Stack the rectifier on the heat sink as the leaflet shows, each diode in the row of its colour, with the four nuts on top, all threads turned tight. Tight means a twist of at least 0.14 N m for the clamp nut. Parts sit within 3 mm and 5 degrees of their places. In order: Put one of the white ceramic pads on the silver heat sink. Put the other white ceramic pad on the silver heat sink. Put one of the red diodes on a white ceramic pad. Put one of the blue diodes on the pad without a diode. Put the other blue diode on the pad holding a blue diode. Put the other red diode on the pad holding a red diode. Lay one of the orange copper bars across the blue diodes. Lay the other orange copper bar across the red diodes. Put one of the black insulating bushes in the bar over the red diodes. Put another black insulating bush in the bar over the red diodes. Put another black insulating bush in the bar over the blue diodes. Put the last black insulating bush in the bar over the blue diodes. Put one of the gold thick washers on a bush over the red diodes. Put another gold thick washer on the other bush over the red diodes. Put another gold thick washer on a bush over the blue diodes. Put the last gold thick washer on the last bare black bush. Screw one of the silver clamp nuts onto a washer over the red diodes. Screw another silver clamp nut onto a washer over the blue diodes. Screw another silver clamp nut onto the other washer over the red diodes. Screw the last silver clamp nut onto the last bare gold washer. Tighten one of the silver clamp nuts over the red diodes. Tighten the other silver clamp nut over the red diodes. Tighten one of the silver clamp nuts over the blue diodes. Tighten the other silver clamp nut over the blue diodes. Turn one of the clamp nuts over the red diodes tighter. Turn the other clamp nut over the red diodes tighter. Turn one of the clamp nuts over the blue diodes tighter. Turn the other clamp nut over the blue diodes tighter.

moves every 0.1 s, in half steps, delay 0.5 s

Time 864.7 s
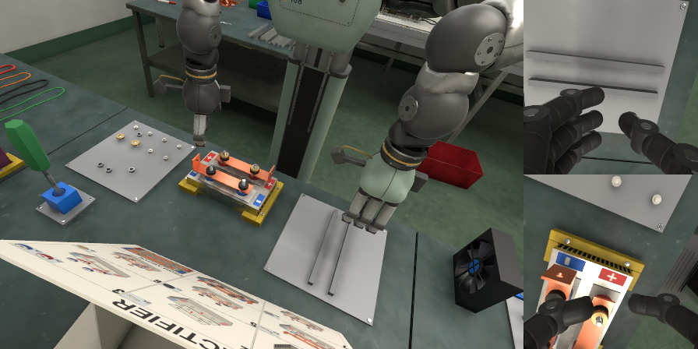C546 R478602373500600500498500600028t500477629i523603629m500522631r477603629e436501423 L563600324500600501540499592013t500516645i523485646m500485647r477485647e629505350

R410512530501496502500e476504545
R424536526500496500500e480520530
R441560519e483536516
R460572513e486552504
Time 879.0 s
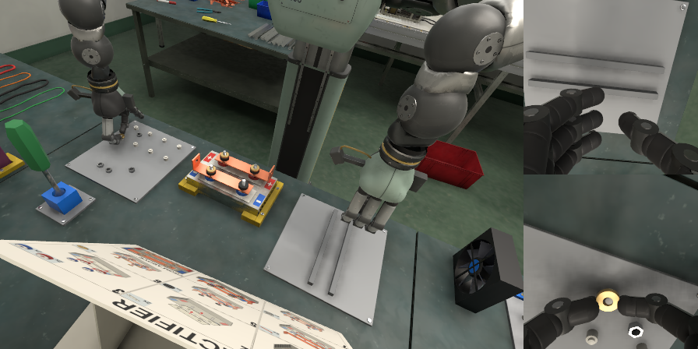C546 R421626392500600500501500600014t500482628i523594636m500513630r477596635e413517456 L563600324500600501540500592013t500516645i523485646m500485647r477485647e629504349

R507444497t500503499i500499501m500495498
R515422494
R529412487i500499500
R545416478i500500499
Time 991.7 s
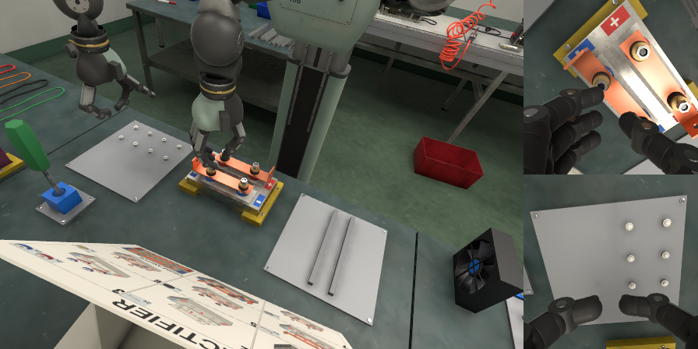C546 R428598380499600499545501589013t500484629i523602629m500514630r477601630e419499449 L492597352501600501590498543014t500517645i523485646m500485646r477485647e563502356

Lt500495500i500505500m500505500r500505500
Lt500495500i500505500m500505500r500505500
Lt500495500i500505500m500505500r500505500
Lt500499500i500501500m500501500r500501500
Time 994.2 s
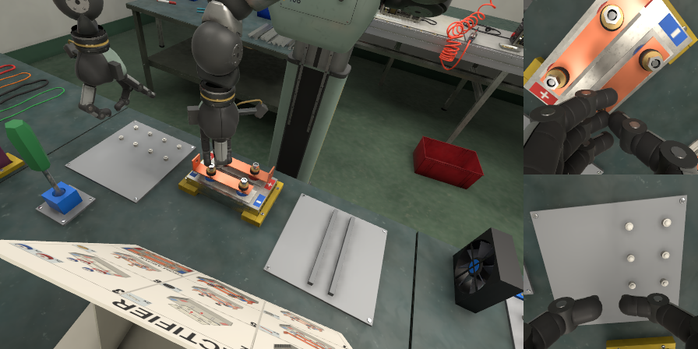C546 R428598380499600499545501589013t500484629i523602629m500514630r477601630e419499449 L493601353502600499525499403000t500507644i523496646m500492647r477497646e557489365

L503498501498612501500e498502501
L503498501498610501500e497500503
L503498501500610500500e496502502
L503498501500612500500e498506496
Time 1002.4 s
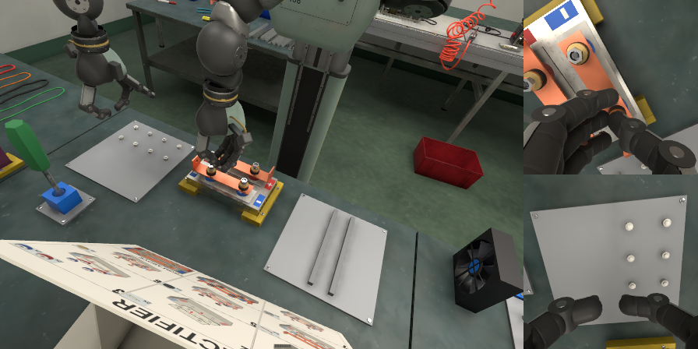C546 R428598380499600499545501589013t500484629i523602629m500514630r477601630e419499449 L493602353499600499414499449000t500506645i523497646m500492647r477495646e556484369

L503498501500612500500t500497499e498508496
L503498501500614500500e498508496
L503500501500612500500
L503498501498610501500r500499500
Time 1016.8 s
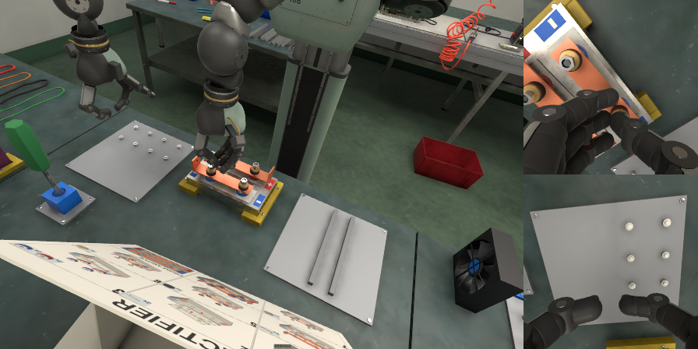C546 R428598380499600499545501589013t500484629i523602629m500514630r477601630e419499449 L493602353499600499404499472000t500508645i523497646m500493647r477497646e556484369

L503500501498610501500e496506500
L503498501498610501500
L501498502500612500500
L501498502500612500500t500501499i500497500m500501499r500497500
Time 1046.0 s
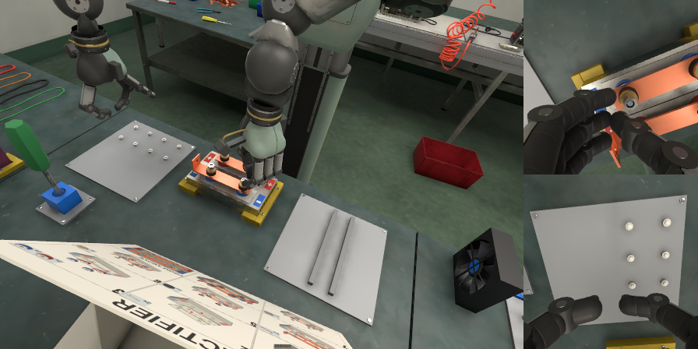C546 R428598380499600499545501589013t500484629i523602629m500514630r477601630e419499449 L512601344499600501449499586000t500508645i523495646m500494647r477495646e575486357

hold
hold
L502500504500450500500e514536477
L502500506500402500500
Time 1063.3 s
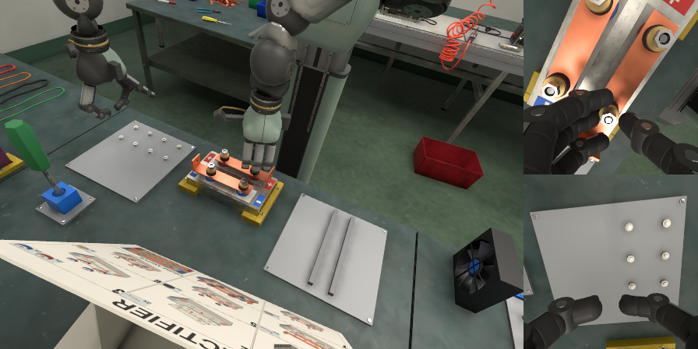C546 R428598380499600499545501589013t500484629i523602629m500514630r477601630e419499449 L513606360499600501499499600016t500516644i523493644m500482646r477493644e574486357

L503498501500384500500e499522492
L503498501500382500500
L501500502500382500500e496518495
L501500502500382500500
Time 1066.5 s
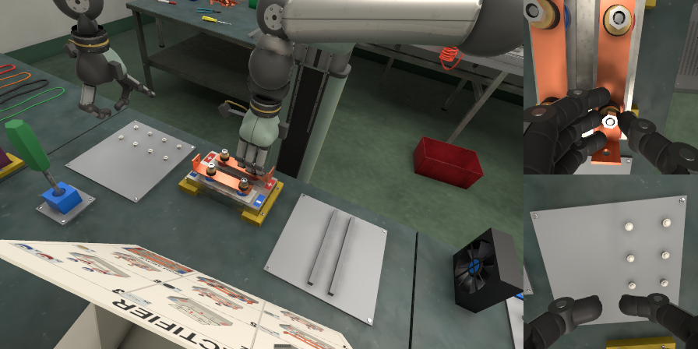C546 R428598380499600499545501589013t500484629i523602629m500514630r477601630e419500450 L513608360500600502544499590013t500515646i523491647m500484647r477491647e583518346

L502500499500586500500t500493498i500501500r500501500
L500498500500610500500t500492498i500501500m500505499r500501500
L500498500499618503500t500492497i500501500m500506499r500502500
L500498500499618503500t500491496i500502499m500506498r500502499e490474507
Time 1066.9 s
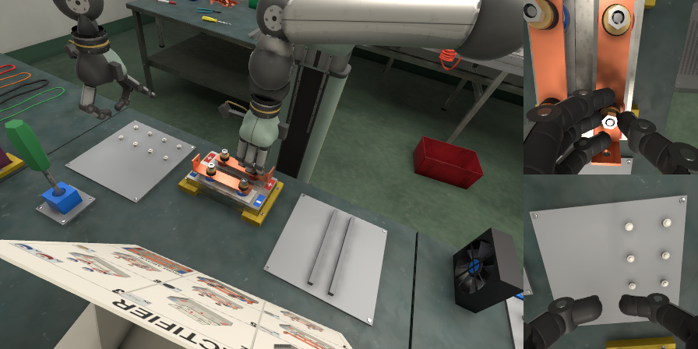C546 R428598380499600499545501589013t500484629i523602629m500514630r477601630e420501450 L513608360500600502546498589012t500514645i523494646m500485646r477494646e583519346

L499498503500616500500t500490496
L499498503500620500500t500489496i500502499m500507498r500502499
L499498503500616500500e489472509
L498498505500620500500
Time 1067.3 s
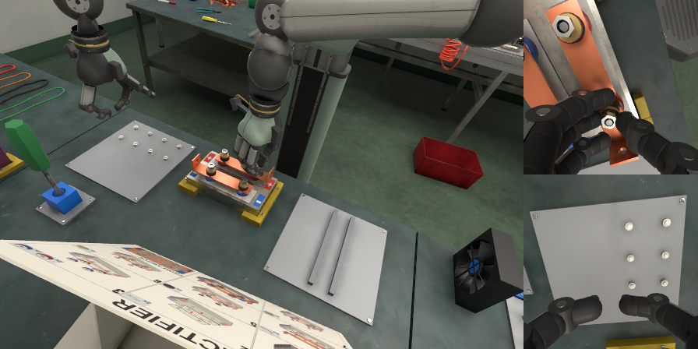C546 R428598380499600499545501589013t500484629i523602629m500514630r477601630e420500450 L514608360501600502585498552010t500513645i523494646m500485647r477495646e582515347

L498498505501618502500i500501500
L499498507501618502500m500508497e491476508
L501498506500618500500
L501498506500618500500e488468514
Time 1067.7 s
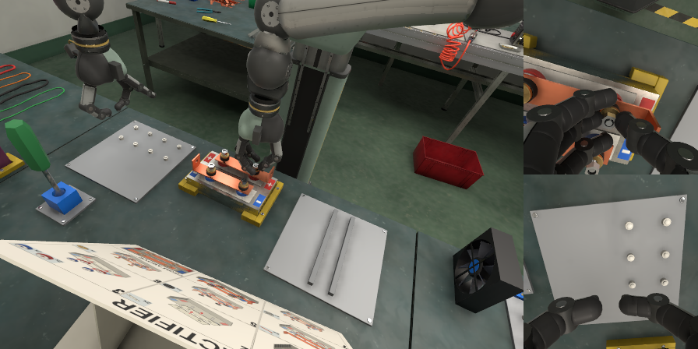C546 R429598380499600499545501589013t500484629i523602629m500514630r477601630e420500450 L514608360502600501597498478010t500512645i523496645m500485647r477496645e580509348

L501498508500618500500
L501498508500618500500
L503498507500620500500t500489495
L505498507500618500500e492474512
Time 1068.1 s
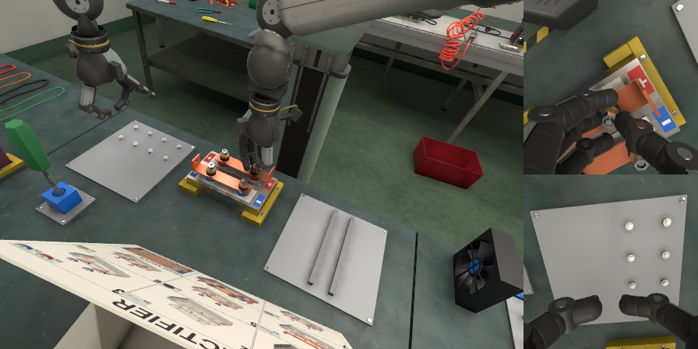C546 R428598380499600499545501589013t500484629i523602629m500514630r477601630e419500450 L514608359502600499544499410009t500512645i523497645m500485647r477497645e579503350

L504498505500618500500m500507498e489470515
L504498505500620500500
L504498505500618500500
L505498502500620500500e486474519
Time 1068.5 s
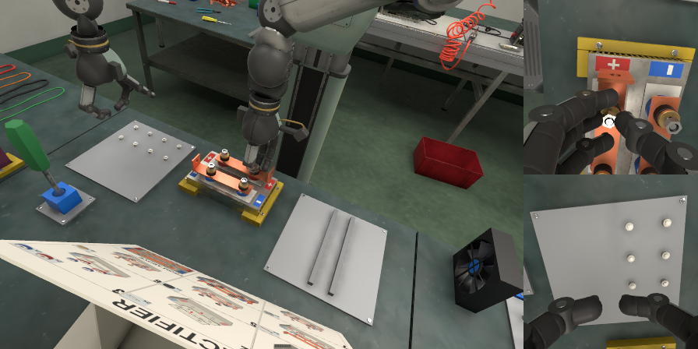C546 R428598380499600499545501589013t500484629i523602629m500514630r477601630e419500450 L513608359501600498448498415009t500512645i523497645m500486647r477497644e577497352

L505498502500616500500
L504498500500616500500t500490496m500508497
L504498500500616500500
L504498498500618500500e478476525
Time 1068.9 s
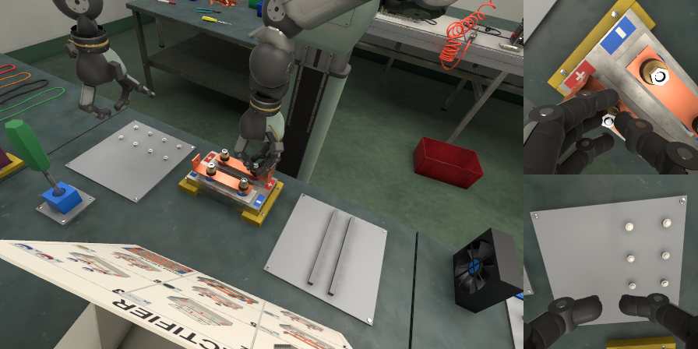C546 R428598380499600499545501589013t500484629i523602629m500514630r477601630e419500450 L513608360499600498401499486009t500512645i523497645m500485647r477497644e575490355

L502498499498616501500t500491496
L502498499498616501500t500496498m500503499
L499498498500616500500t500500499m500499500
L499498498500582500500t500501500i500499500r500499500
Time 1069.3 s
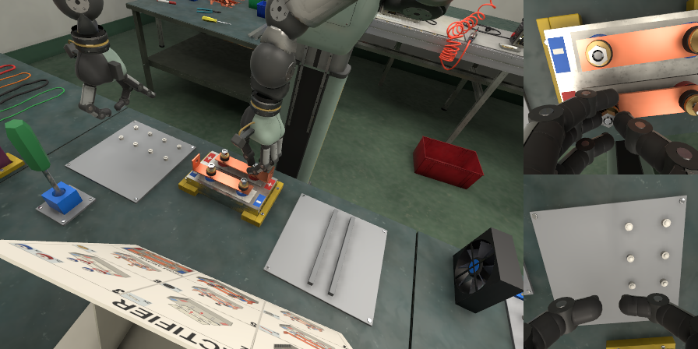C546 R428598380499600499545501589013t500484629i523602629m500514630r477601630e420500450 L513608360499600500420499561009t500512645i523497645m500485647r477497644e572485360

L500498500501534502500m500499500
Lt500500499i500498500m500499500r500498500
Lt500501499i500497500m500498500r500497500
Lt500503499i500496500m500497500r500496500
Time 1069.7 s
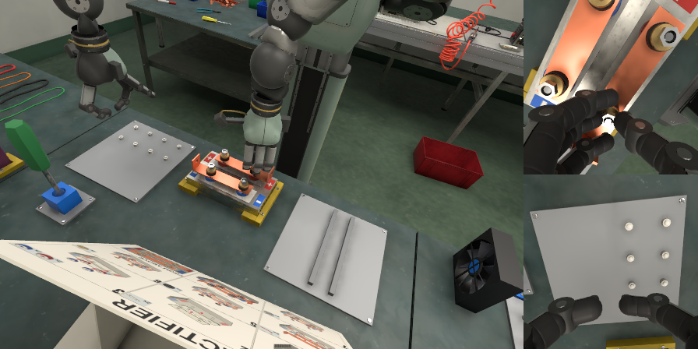C546 R428598380499600499545501589013t500484629i523602629m500514630r477601630e420500450 L514608360499600501497499600009t500512645i523497645m500485647r477497644e568479365

Lt500503500i500496500m500498500r500496500
Lm500499500
L503494501500464500500t500501500i500496501m500501500r500496501
L503490501500416500500i500494501m500503500r500494501e539536453
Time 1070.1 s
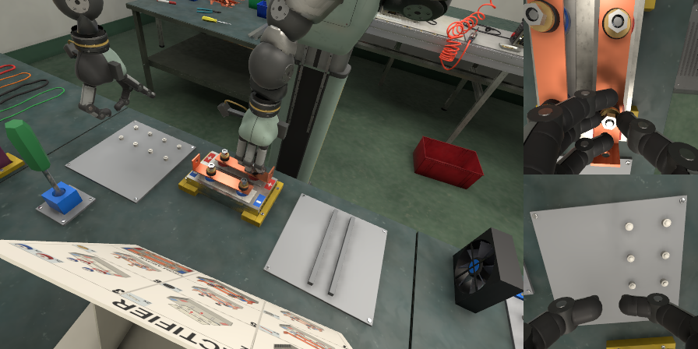C546 R428598380499600499545501589013t500484629i523602629m500514630r477601630e420500450 L513608360500600502544499590013t500514645i523496645m500484647r477497644e566478367

L505488502500390500500t500499500i500494502r500494502e556562433
L508488499502382499500e546554450
L506492499502384499500
L502494504500386500500m500501500
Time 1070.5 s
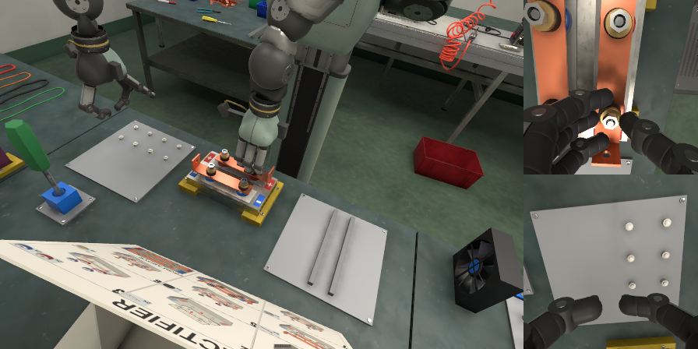C546 R428598380499600499545501589013t500484629i523602629m500514630r477601630e420500450 L513608360499600502544499590018t500517645i523492645m500482647r477493644e566478367

L501498506500382500500i500499500r500499500
L502500504500384500500
L503500501500384500500e503526488
L503498501500380500500
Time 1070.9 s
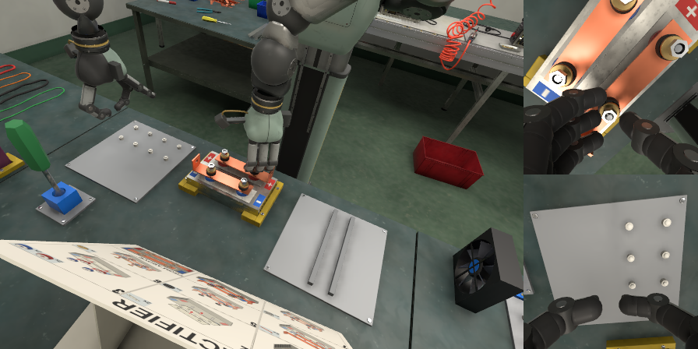C546 R428598380499600499545501589013t500484629i523602629m500514630r477601630e420500450 L514606360499600501470498595015t500517645i523487646m500484647r477487646e576487357

L503498501500382500500
L503500503500382500500
L503500503502380499500e499526492
L503498501500382500500e495512498
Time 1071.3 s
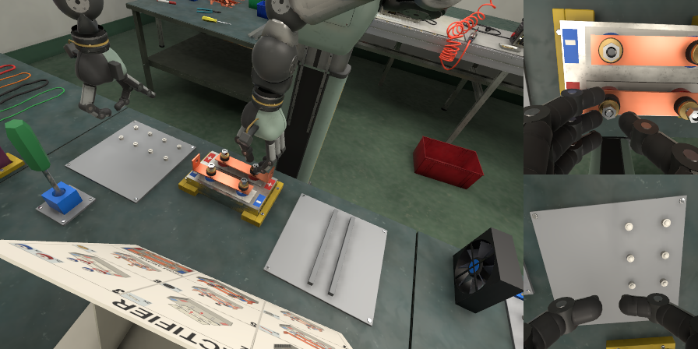C546 R428598380499600499545501589013t500484629i523602629m500514630r477601630e419500450 L514605360498600499407499538014t500516645i523486647m500485647r477486646e579493353

L501498502500382500500
L501500502500384500500e498520494
L503500501500384500500
L501498502500384500500e496504500
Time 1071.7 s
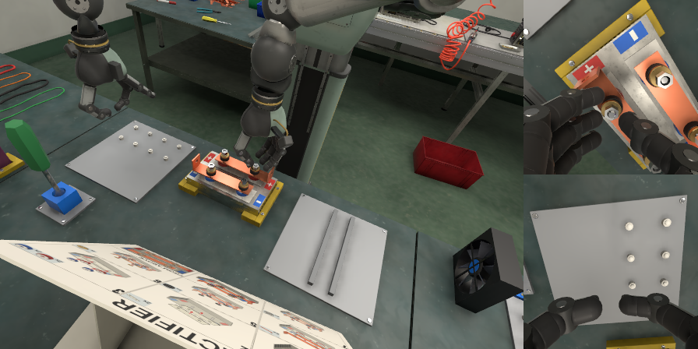C546 R428598380499600499545501589013t500484629i523602629m500514630r477601630e420500450 L514605360499600498413499451014t500516645i523485647m500485647r477485646e580499350

L503498501501380502500
L502498499500382500500e498498501
L502500499502382499500e496498502
L500498500500382500500e501508497
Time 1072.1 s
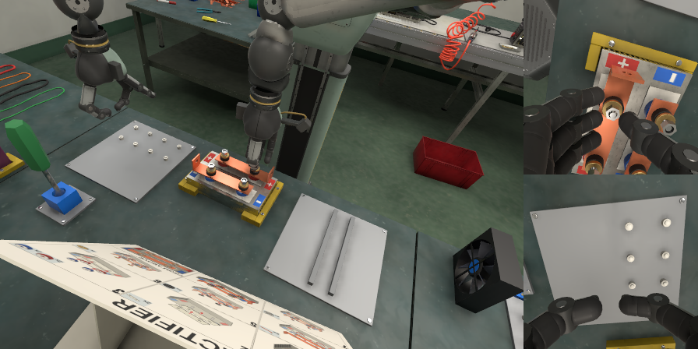C546 R428598380499600499545501589013t500484629i523602629m500514630r477601630e419500450 L514605360501600498485499401014t500516645i523485647m500485647r477485646e580503349

L503500501500380500500e505510496
L504498500500382500500e502500499
L504498500500382500500e506504498
L503498501500382500500
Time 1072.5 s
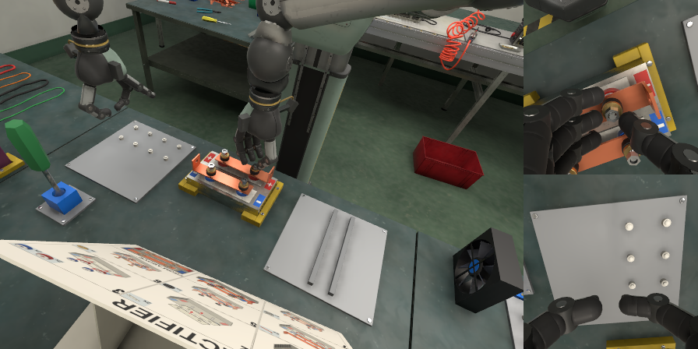C546 R428598380499600499545501589013t500484629i523602629m500514630r477601630e419500450 L513605360502600500559499419014t500516645i523485647m500485647r477485646e579504349

L503502501500402500500
L504506500500432500500e504520494
L503508501500448500500
L503508501498454501500
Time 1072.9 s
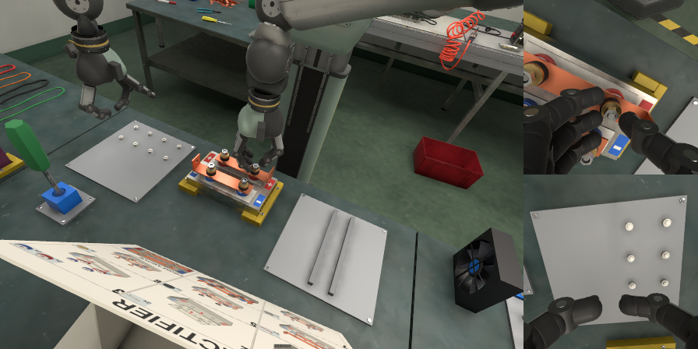C546 R428598380499600499545501589013t500484629i523602629m500514630r477601630e420500450 L513605360502600501600498496014t500516645i523485647m500485647r477485646e580505349

L503510501498454501500i500501500m500501500e509558490
L503506501501468502500t500496500i500504500m500504500r500504500e512570488
Lt500495500i500505500m500501500
L504500500t500499500i500505500r500505500
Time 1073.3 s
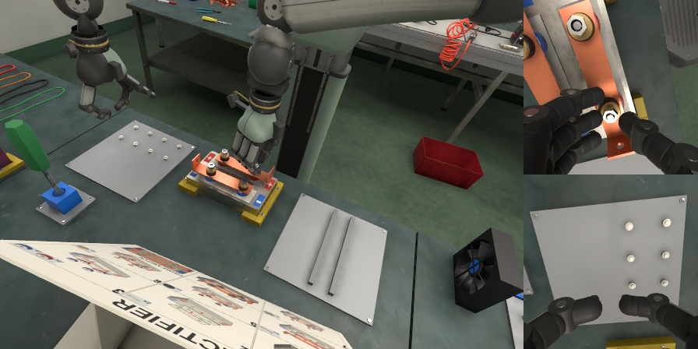C546 R428598380499600499545501589013t500484629i523602629m500514630r477601630e419500450 L513606360501600502570498571014t500516645i523485647m500485647r477485646e582509347

Lt500500499i500505500r500505500
Li500505500r500505500
Li500505500r500505500
Lt500498500i500500499m500502500r500500499
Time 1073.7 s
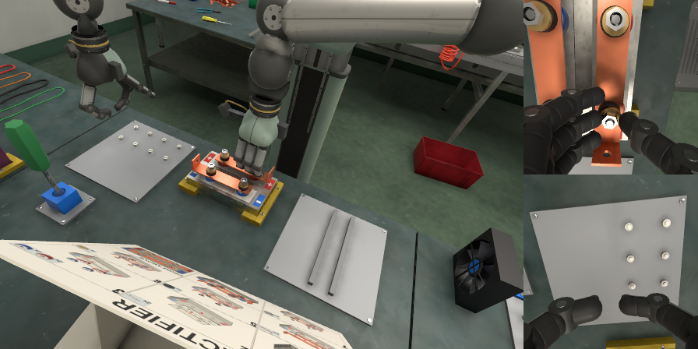C546 R428598380499600499545501589013t500484629i523602629m500514630r477601630e419500450 L513608360499600502545499589013t500516645i523486647m500485647r477486646e583519346

L503500501500504500500t500494498i500501499m500504499r500501499e496492502
L503498501500510500500e494486502
L503498501500544500500t500494498e493482503
L501500502500586500500
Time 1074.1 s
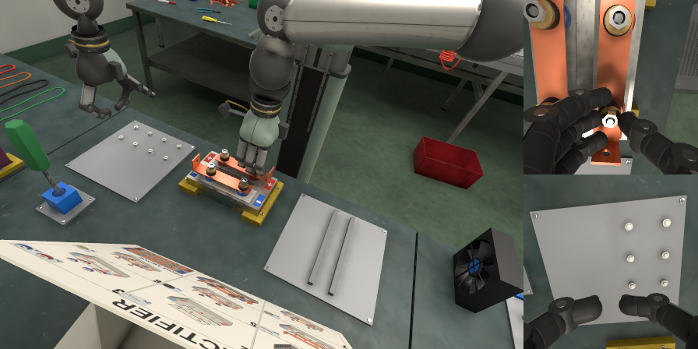C546 R428598380499600499545501589013t500484629i523602629m500514630r477601630e419499450 L513608360499600502544499590013t500516645i523492647m500485647r477492647e584519346

L501498502498608501500t500494498i500501499m500505498
L501498502498618501500t500493497i500502499r500501499e488474507
L501498502500616500500t500492497m500506498r500502499
L501498502500616500500
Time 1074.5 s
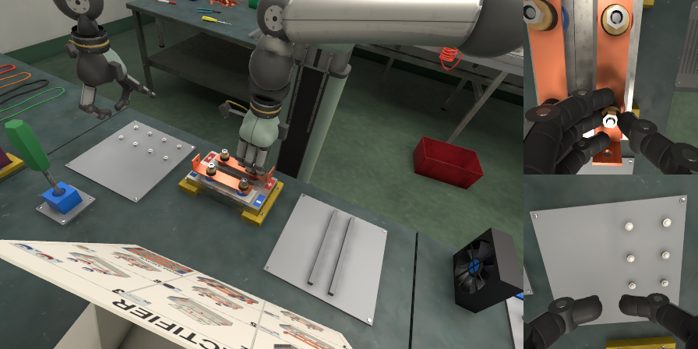C546 R428598380499600499545501589013t500484629i523602629m500514630r477601630e419500450 L513608360500600502547499588012t500515645i523494646m500486647r477494646e583517346

L501498502500616500500t500491497i500502500m500507498r500502500e489470509
L499498503500618500500
L500498504500618500500
L500498504500618500500t500491496i500501499m500508497r500501499
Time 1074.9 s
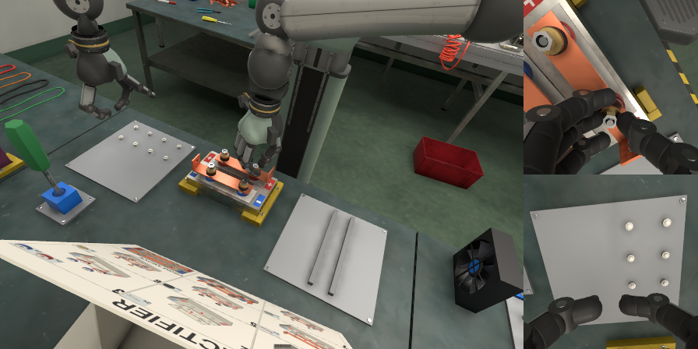C546 R428598380499600499545501589013t500484629i523602629m500514630r477601630e419500450 L514608360501600501595499532011t500514644i523495645m500486647r477494645e581513347

L500498504500616500500e489470511
L501498506501614502500t500490496
L501498506500618500500
L502498506500618500500
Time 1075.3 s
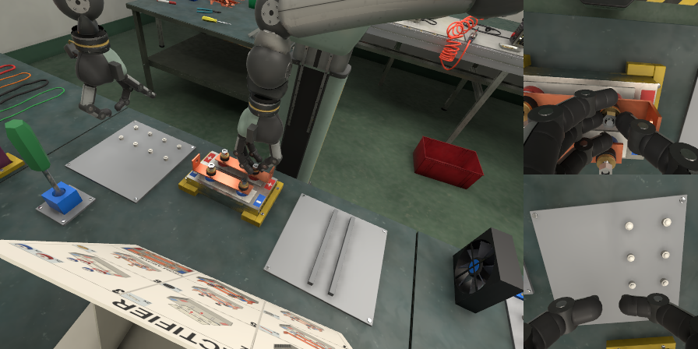C546 R428598380499600499545501589013t500484629i523602629m500514630r477601630e420500450 L514608360502600500590498456010t500513644i523497645m500486647r477496645e579506349

L502498506500616500500e492472512
L504498505500616500500
L504498505500618500500
L504500505500616500500e489474515
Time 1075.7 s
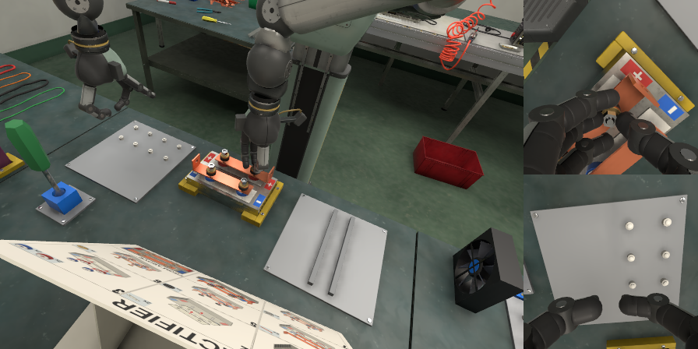C546 R428598380499600499545501589013t500484629i523602629m500514630r477601630e420500450 L514608360501600499512499401010t500514644i523498644m500486647r477497644e578500351

L505500502500616500500m500506498
L504500500500618500500
L504500500500618500500e486476517
L504500500498616501500
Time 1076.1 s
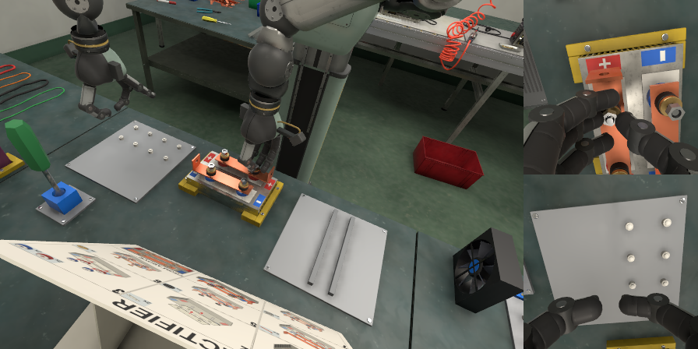C546 R428598380499600499545501589013t500484629i523602629m500514630r477601630e419500450 L513608360500600498430499429009t500513644i523498644m500486647r477497644e576494353

L504502498498618501500
L501500497500618500500e479478522
L501500497500614500500e482484519
L499502498498610501500t500493497m500508497
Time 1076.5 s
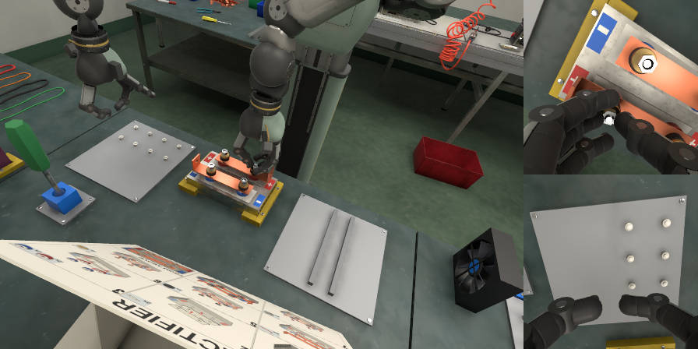C546 R428598380499600499545501589013t500484629i523602629m500514630r477601630e420500450 L513608360499600499401499510008t500512644i523498644m500486646r477497644e574488357

L499502498499612503500t500497499m500504499
L500502500500616500500t500501500m500499500
L502502499500586500500i500499500r500499500
L502502499500538500500t500502500m500499500
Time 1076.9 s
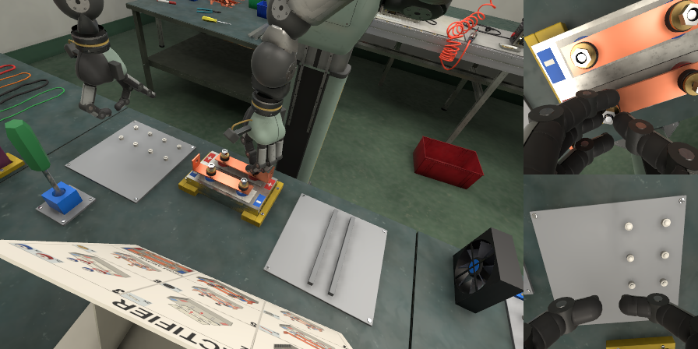C546 R428598380499600499545501589013t500484629i523602629m500514630r477601630e420500450 L514608360499600500437499577008t500511644i523498644m500486647r477497644e571482362

L504500498i500498500m500499500r500498500
Lt500502500i500497500m500498500r500497500
Lt500503500
L503496501500468500500m500499500
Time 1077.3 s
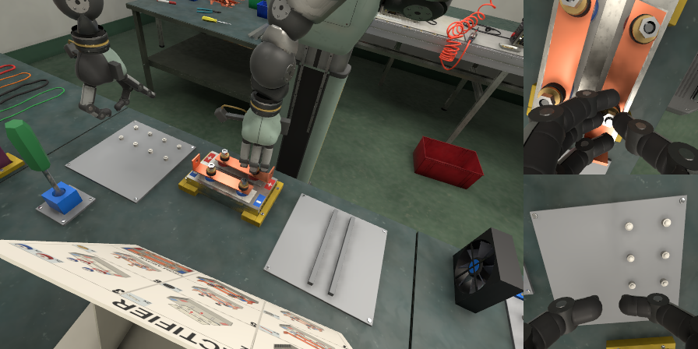C546 R428598380499600499545501589013t500484629i523602629m500514630r477601630e420500450 L513608360499600502528499596008t500511643i523498644m500485647r477497644e567478367

L503492501500420500500m500501500e540538452
L503486501500392500500i500497501m500502500r500497501e560562431
L506478499500382500500t500500501i500493502r500493502e550552448
L504476500500384500500i500492502r500493502e528528475
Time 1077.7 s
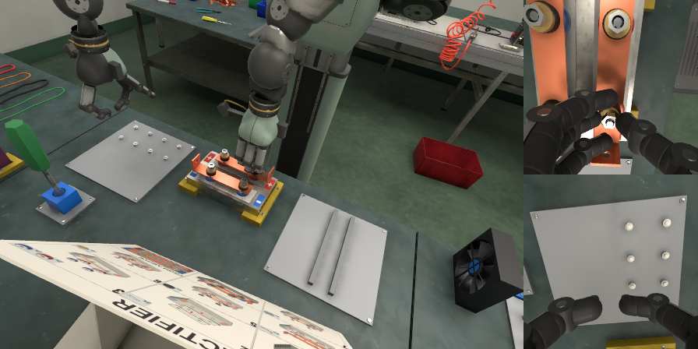C546 R428598380499600499545501589013t500484629i523602629m500514630r477601630e420500450 L513608360500600502544498590012t500514644i523496644m500484647r477496644e566478368

L500478504500382500500t500501501r500494502e515518485
L495486509500382500500i500496501e505522487
L491494508500382500500e497526488
L488498507500382500500r500499500e492530491
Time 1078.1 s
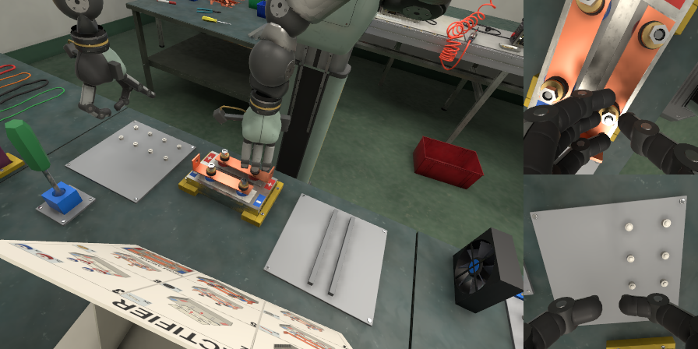C546 R428598380499600499545501589013t500484629i523602629m500514630r477601630e420500450 L513606360499600501495498600014t500516644i523494644m500484647r477493644e573485359

L487498510500384500500i500499500e486530493
L483500512500384500500e482528494
L480498513500382500500e479528496
L478498514502382499500e474524500
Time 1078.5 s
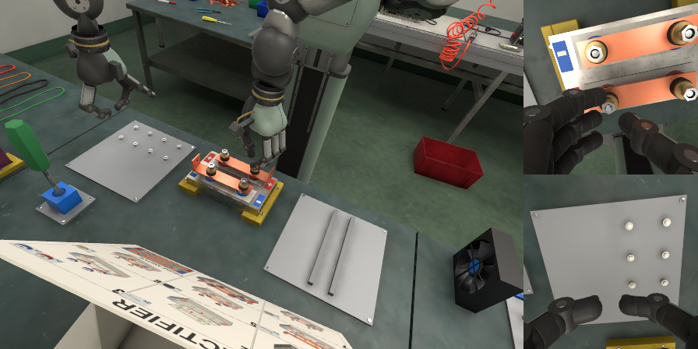C546 R428598380499600499545501589013t500484629i523602629m500514630r477601630e420500450 L513602360498600500419499558014t500516644i523487646m500485647r477486646e578490355

L478500514500386500500e473520503
L478500514500388500500e475524502
L478498514500386500500e475528502
L479498511500384500500e475514507
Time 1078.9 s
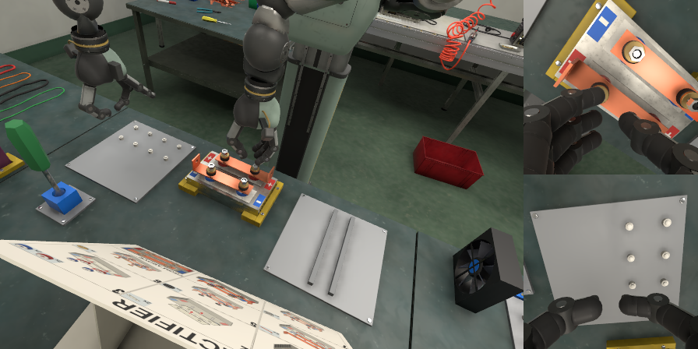C546 R428598380499600499545501589013t500484629i523602629m500514630r477601630e420500450 L509602362499600498404499473014t500516645i523486646m500485647r477486647e576496353

L479498511500384500500e473510509
L481498511500384500500e478504509
L481500512501382502500e480506509
L484498509500384500500e482506508
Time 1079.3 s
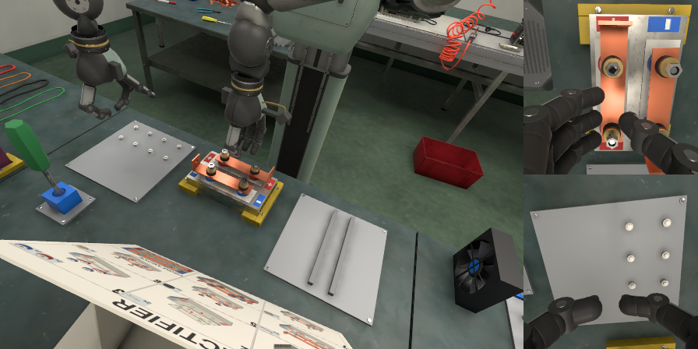C546 R428598380499600499545501589013t500484629i523602629m500514630r477601630e419500450 L504602365501600498460499408014t500516645i523485646m500485647r477485647e570501353

L488498507500382500500e484500509
L492500506500382500500e492510501
L495504504500382500500e496510500
L498510501500384500500e498516496
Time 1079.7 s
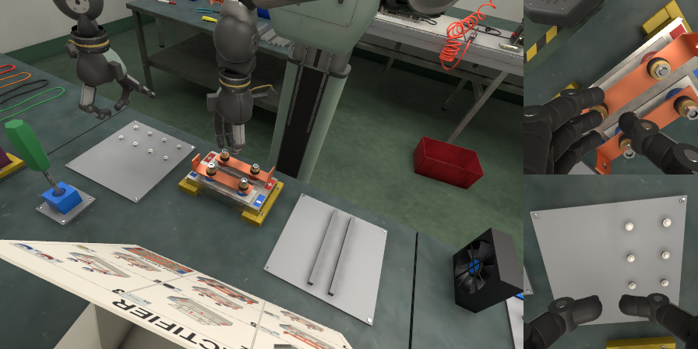C546 R428598380499600499545501589013t500484629i523602629m500514630r477601630e420500450 L498602367502600500546499411014t500516645i523485646m500485647r477485647e565503355

L502514499500384500500e501526493
L504516500500396500500
L504514500498422501500
L503510501498444501500
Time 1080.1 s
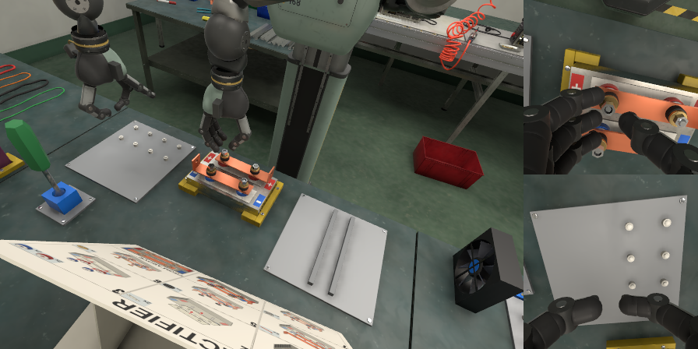C546 R428598380499600499545501589013t500484629i523602629m500514630r477601630e420500450 L495602369502600501598498481014t500516645i523485646m500485647r477485647e562504356

L503508501501450502500e505536491
L503508501501454502500t500499500i500501500m500502500r500501500e508570488
L504508498500472500500t500496500i500504500m500505500r500505500e503568492
L503504497502490499500m500505500e499538498
